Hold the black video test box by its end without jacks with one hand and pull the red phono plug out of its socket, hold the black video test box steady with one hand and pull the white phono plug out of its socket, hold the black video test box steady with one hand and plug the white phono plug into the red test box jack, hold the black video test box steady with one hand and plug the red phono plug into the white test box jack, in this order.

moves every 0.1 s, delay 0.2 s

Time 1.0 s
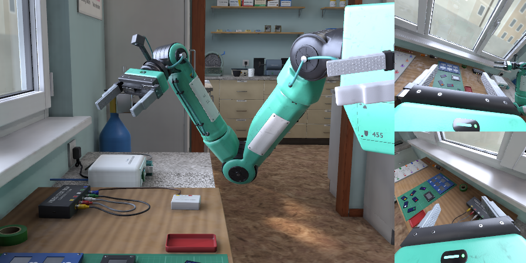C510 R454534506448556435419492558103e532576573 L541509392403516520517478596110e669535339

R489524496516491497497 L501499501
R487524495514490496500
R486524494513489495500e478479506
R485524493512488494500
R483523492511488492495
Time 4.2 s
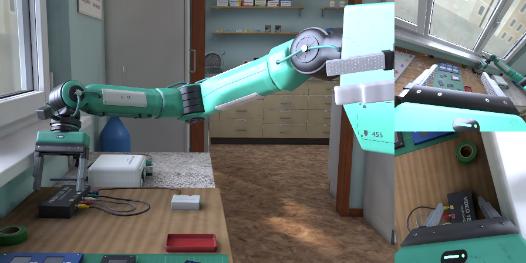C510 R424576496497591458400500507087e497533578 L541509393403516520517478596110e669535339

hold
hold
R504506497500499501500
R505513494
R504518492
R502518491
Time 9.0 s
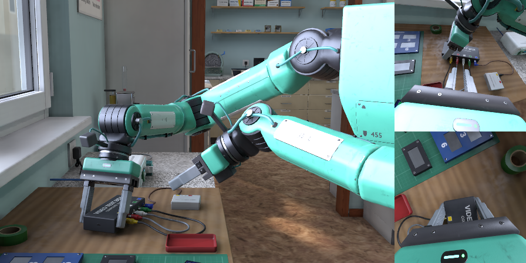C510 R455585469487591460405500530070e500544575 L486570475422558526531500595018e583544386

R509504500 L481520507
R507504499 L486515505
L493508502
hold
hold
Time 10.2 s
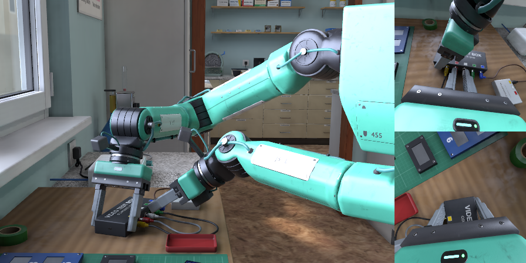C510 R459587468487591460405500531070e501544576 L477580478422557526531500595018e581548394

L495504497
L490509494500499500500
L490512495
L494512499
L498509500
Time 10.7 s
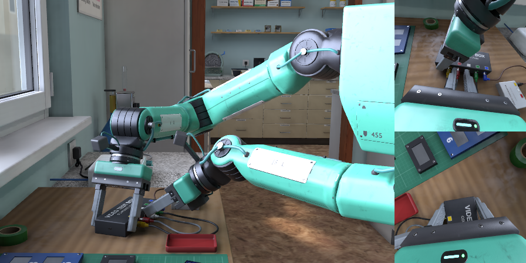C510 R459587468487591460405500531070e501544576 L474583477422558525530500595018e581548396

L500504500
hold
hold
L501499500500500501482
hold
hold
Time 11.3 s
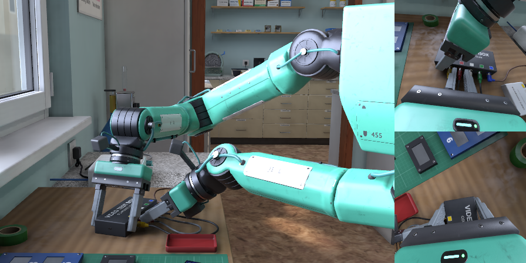C510 R459587468487591460405500531070e501544576 L473586477422557525530500595018e581549397

hold
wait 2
L506499498500501499500
L511499496500502498500
L515499494500502498500
L517498493
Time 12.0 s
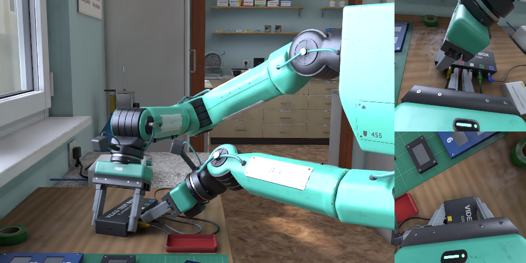C510 R460587468487591460405501532070e502545576 L474586476422557526532500595010e581549395

L518494492500499500500
L514490492500496501500
L507491488500490499500
L500493483499485496500
L495496481499482495500e496504513
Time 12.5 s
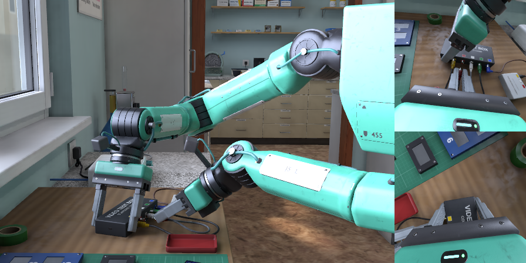C510 R459587468487591460405500531070e502545576 L481583471422558522526499597010e585550390

L494499481499482494500
L494503480499482495500
L495507482499484495500
L497511488500490497500
L499512494
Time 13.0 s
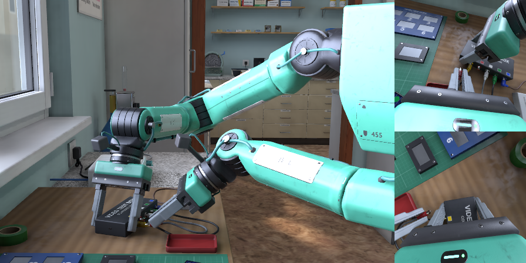C510 R459587468487591460405500531070e502544576 L477584462425566497495500600010e582551396

L501509497
hold
hold
hold
L501499500500500500510
hold
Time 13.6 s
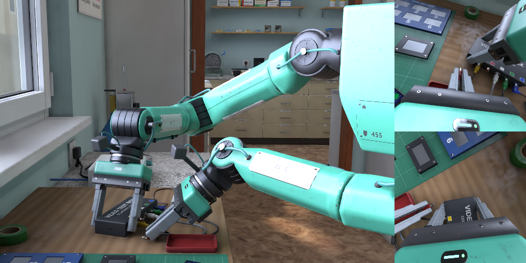C510 R459587468487590459405500531070e502544576 L477588460426567494492499600010e583553397

hold
hold
L502494500
L502487500
L502483505500503501500
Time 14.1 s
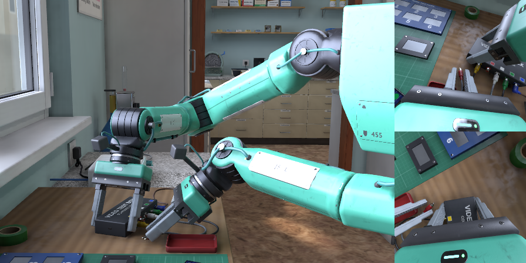C510 R459587468487590459405500531070e502544576 L477588460426567494492499600020e583553397

L502484516500508503500
L501488525500512504500
L500494529500514505500
L500498531500515505500
L500499531501516505500
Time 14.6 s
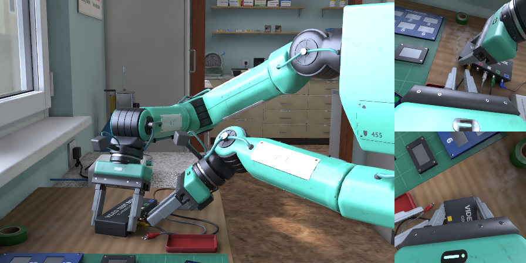C510 R459587468487590459405500531070e502544576 L477581467423564504504499600020e581550397

L500498528501514505500
L500498523500512504500
L501499516500508502500e498501505
Le500502503
hold
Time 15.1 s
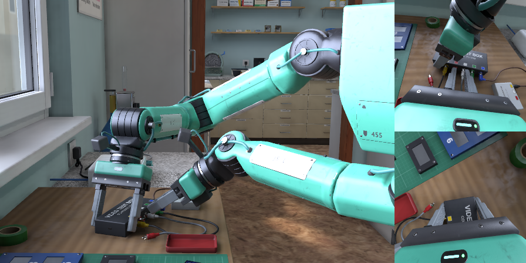C510 R459587468487590459405500531070e502544576 L477581481422558523528501596020e580549399

hold
hold
L501505500500501501500
L500510501
L499512501
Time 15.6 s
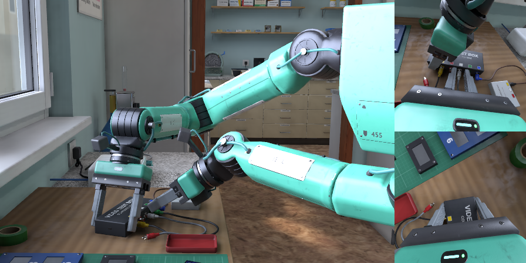C510 R459587468487590459405500531070e502544576 L477582482422557525530500595020e580550399

L499510501
L500506500
L501503500
hold
hold
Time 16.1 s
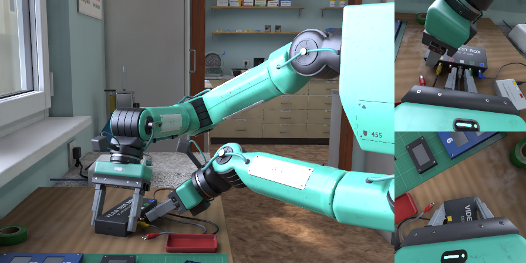C510 R459587468487590459405500531070e502544576 L476587483422557525531500595020e581552400

L501499500500500500481
hold
hold
hold
hold
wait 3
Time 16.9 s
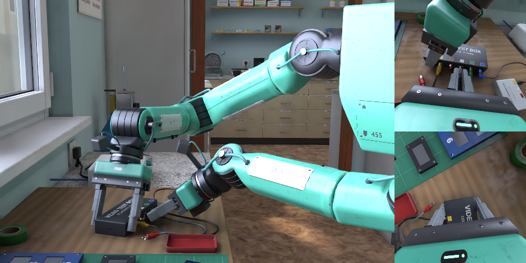C510 R459587468487590459405500531070e502544576 L476587483422557525531500595010e581552400

L505499497500502499500
L509499495500503499500
L513499494500503499500
L516499494
L517499494
L513499494500500499500
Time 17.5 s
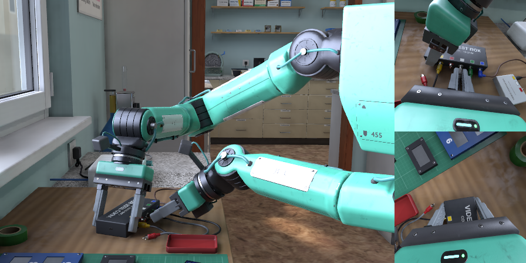C510 R459587468486590460406500533070e502545576 L479587481423558528534500594010e582551396

L503499493500499500500
L494499490500498501500
L490499490500497501500
L490499490
L495499494500499501500
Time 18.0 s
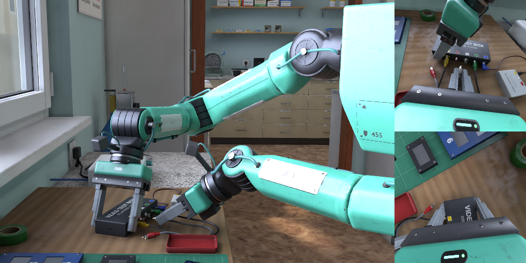C510 R459587468487590459405501531070e502544576 L480587476423558526532500595010e584551393

L499499497
hold
hold
hold
L499499501
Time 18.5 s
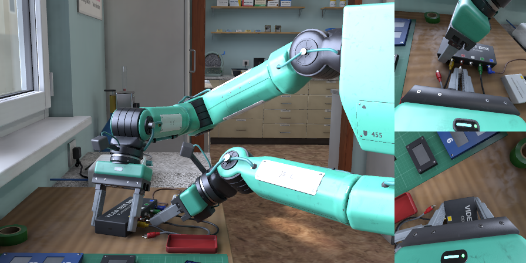C510 R459587468487590459405501531070e502544576 L478587475422557525531500595010e584551393

L497499502501499501500
L496499503
L496499503
L495499502
L494499502
L494499503500499501500
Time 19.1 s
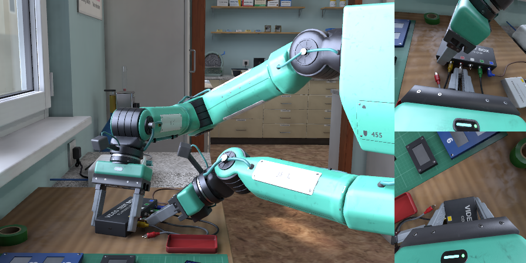C510 R459587468487590459405501531070e502544576 L476587476421556525530499595010e583551395

R502500500501501500500 L493499503500499502500
L492499503
L491498503501499502500e497503510
R506501499 L491498503e497504512
L491498504
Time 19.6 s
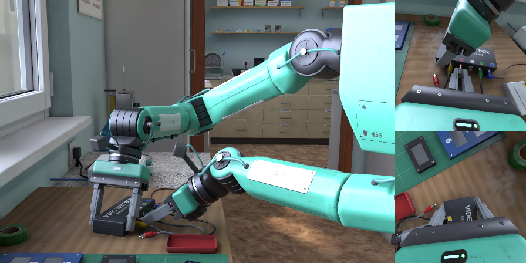C510 R458587469486591460405499530070e501544576 L473587477421556524529500596010e582551398

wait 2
L494498502
hold
L495498501
L498498500
L502498499500501501500
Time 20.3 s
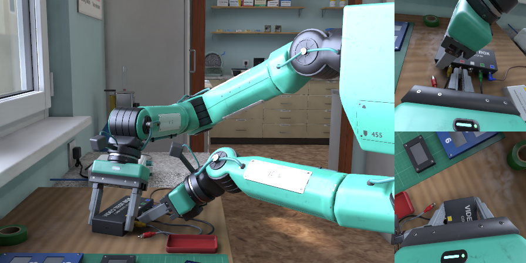C510 R457587469486591460404498529070e501544576 L472587477420556524528499596010e581552399

L505498498500502500500
L506499498499502499510
L504499498500501500509
L502499499500500500500
hold
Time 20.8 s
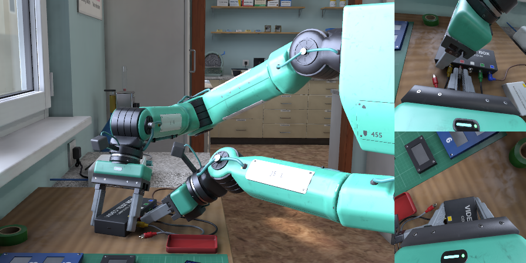C510 R459587468487591460405500532070e502544576 L474587477422557525531500595020e582551397

L502497500
L505490498500499500500
L507483495500497500500
L506485490500491498500
L504492485500485496500
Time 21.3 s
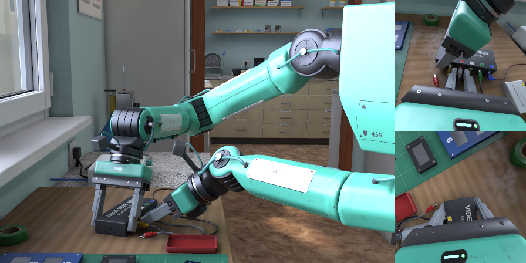C510 R459587468487591460405501531070e502544576 L475585476421557524529499596019e582550395

L504497484500482495500
L503499483499481495503
L503501483499480495500
L503501484500481495500
L503500486500483496500
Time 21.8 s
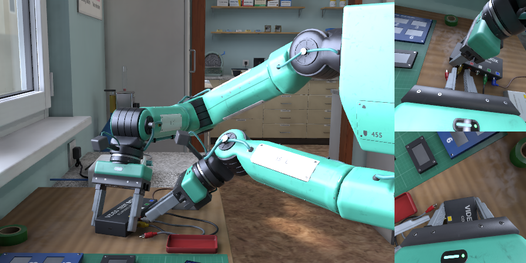C510 R459587468487591460405501531070e502544576 L476582468422563502501499600022e581551399

L503499488500486497500
L503499493500492498500
hold
hold
hold
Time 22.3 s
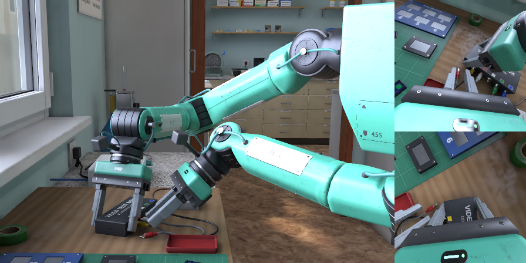C510 R459587468487591459405501531070e502544576 L477583462428567484478499598022e580552403

hold
L499505499499502500497
L497511498499504499500
L497513497500504499500
L498510498e502506503
L500507500
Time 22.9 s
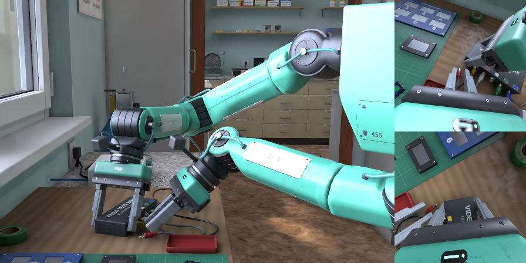C510 R459587468487590459405501531070e502544576 L476586462428568487482500598019e580552402

L500503501
L501501500
hold
L501500500500500500482
hold
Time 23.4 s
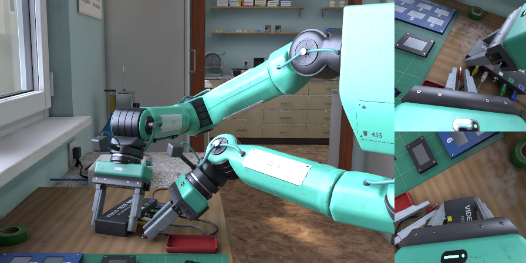C510 R459587468487590459405500531070e502544576 L476589461428568487483500598018e581554403

hold
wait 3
L502491500
L503483502500502500500
L504483510500507502500
L505489518500513504500
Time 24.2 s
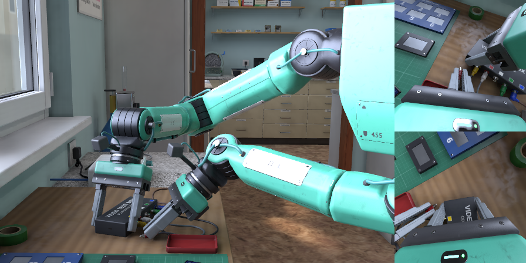C510 R459587468487590459405501531070e502544576 L476587462428568488483500599009e581553402

L506494523500516505500
L506497523500517505500
L507498524500517504500
L507498523501517504500
L506500523501516504500
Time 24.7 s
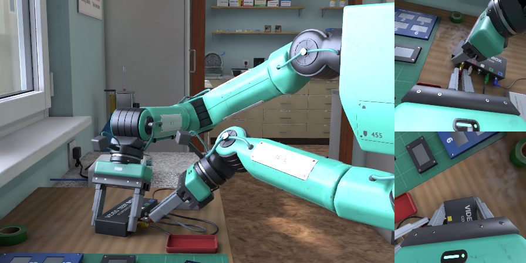C510 R459587468487590459405501531070e502544576 L478583472423563506507500600009e582552398

L504504520501515504500
L501508513500509503500
L499510506500504501500
L500507503
hold
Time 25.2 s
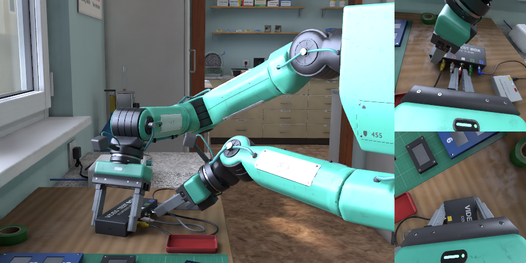C510 R459587468487590459405501531070e502544576 L480585481422558524530500595009e582552397

hold
L501499499
hold
hold
hold
Le498496500
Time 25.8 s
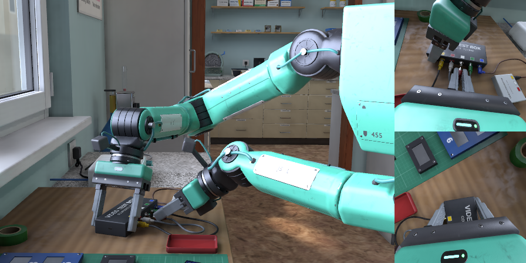C510 R459587468487590459405501531070e502544576 L479587481423558525530500595009e582552397

L501499501e493485496
Le488475494
L501499500e486471494
Le487470495
L501499500e490478499
L499499501500500501500e495491502
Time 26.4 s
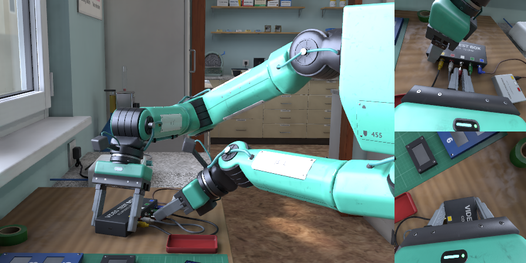C510 R459587468487590459405501531070e502544576 L479587481422558525530500595009e577541395

L496499502e498499504
L495499502501500501500e497500506
L494499503501499501500
L494499503
L493499503500498501500
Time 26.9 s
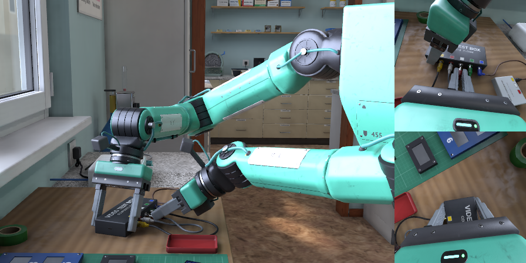C510 R459587468487591460405500531070e502544576 L477586482422557525530500595009e575538396

L492499504500498502500
L491499504500498502500
L490499504501498502500
L489499504501498502500
L488499504
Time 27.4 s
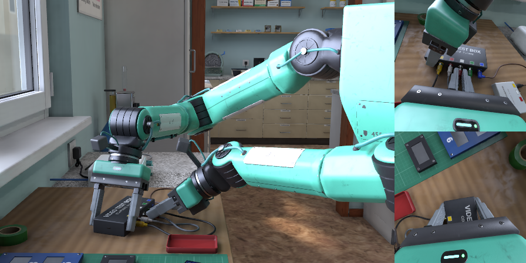C510 R458587469487591460404499529070e501544576 L475586483421556522527500596009e574539400

L490499504500499502500
hold
hold
L495499502
L499499500500502501500
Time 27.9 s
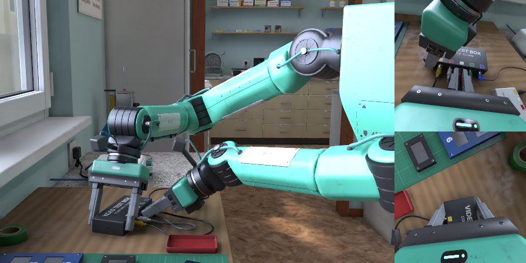C510 R458587469487591460404498528070e501544576 L473586484420556521525500597010e574539402

L503499498500503500500
L506499497500504500500
L507499496500504499510
L505500497500502499508
L503500499500501500500
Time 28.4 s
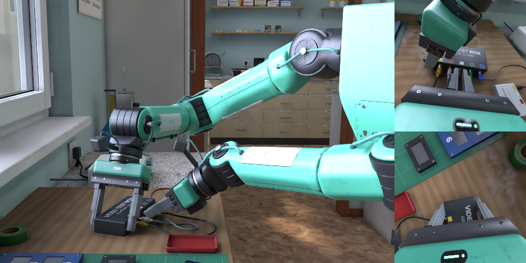C510 R459587468487591460405500531070e501544576 L475586483422557525530500595011e574537398

hold
L502497500
L505492499
L510485496500500500503
L518480492
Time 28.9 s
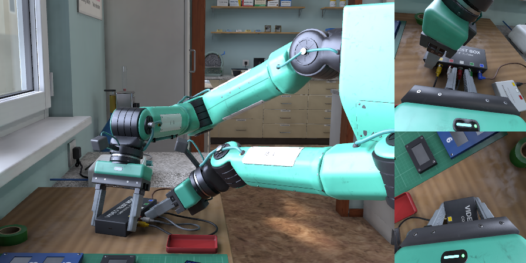C510 R459587468487591460405501531070e502544576 L476585483422557525531500595018e574537397

R500500500 L526478488500500500507
R494497501 L532478484
R485493501501499501500 L536478481500500500505e516495468
R475492502500495501500 L539480480
R468494504500491500500 L540480479500500500505
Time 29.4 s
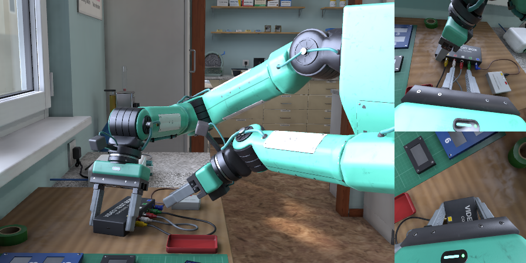C510 R456586469487591460405500531070e501544575 L489575476422557525530499595032e579533383

R465496505500490500500 L538480480
R465497506501489500500 L536481482499500500503
R467498510501490500500 L530485485
R468498516500491501500 L522489489500500500500
R474499524500494501500 L512494495
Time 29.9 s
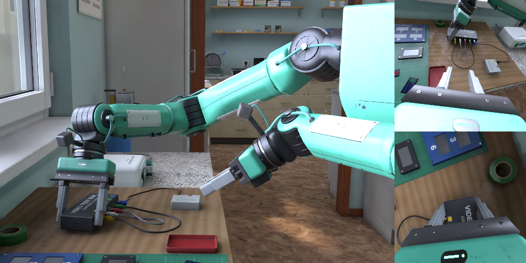C510 R438585472495591458401500513070e496544569 L507565466422557525530500595040e589528369

R479498530501496500500
R484498534501497500500e502493509
R487499534
R492502527
R495503518
